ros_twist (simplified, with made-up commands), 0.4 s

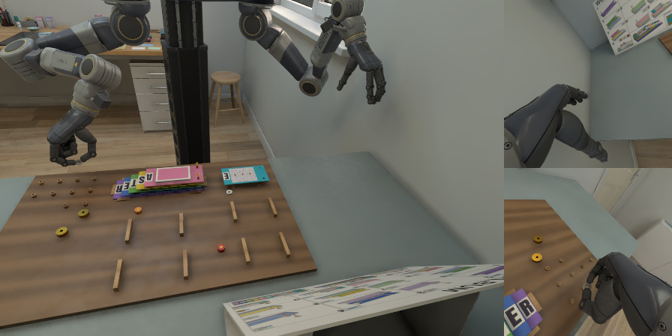R 340 -421 873, 13 2 -99, 16 -99 0, 3, tips 17 33 106, 18 59 108, 7 43 68, -10 41 61, -21 40 55. L 494 336 1033, 4 1 -100, -99 -10 -4, 96, tips 15 12 123, 21 -106 124, 4 -106 125, -13 -107 122, -28 -104 102. Base. Camera 1000 -305 1311, -67 41 -62, 47 88 8

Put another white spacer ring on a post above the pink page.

right_twist: {linear: {x: 0.103, y: 0.188, z: 0.012}, angular: {x: 0.00, y: 0.00, z: 0.45}}
right_gripper: {position: 0.000}
right_thumb: {thumb_x: 0.000, thumb_y: 0.000, thumb_z: 0.000}
right_index: {index_x: 0.000, index_y: 0.000, index_z: 0.000}
right_middle: {middle_x: 0.000, middle_y: 0.000, middle_z: 0.000}
right_ring: {ring_x: 0.000, ring_y: 0.000, ring_z: 0.000}
right_little: {little_x: 0.000, little_y: 0.000, little_z: 0.000}
left_twist: {linear: {x: 0.000, y: 0.000, z: 0.000}, angular: {x: 0.00, y: 0.00, z: 0.00}}
left_gripper: {position: 0.096}
left_thumb: {thumb_x: 0.000, thumb_y: 0.000, thumb_z: 0.000}
left_index: {index_x: 0.000, index_y: 0.000, index_z: 0.000}
left_middle: {middle_x: 0.000, middle_y: 0.000, middle_z: 0.000}
left_ring: {ring_x: 0.000, ring_y: 0.000, ring_z: 0.000}
left_little: {little_x: 0.000, little_y: 0.000, little_z: 0.000}
cmd_vel: {linear: {x: 0.000, y: 0.000}, angular: {z: 0.000}}
